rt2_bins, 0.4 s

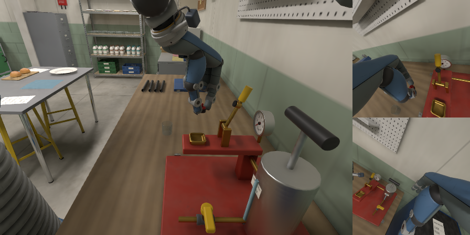R 771 -312 467, 0 0 -100, 100 0 0, 154, tips 26 -17 196, 37 167 199, 7 168 200, -22 168 194. L 842 81 205, 7 -6 -100, -72 -69 -1, 5, tips 26 -54 198, 30 -96 200, 11 -72 101, -19 -69 90. Camera 756 -431 437, 1 88 -48, 100 0 2

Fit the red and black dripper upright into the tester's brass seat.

0 128 128 128 128 128 128 0 128 128 128 128 128 128 128 128 128 128 128 128 116 79 129 128 128 131 255 128 128 128 128 128 128 128 128 128 128 128 128
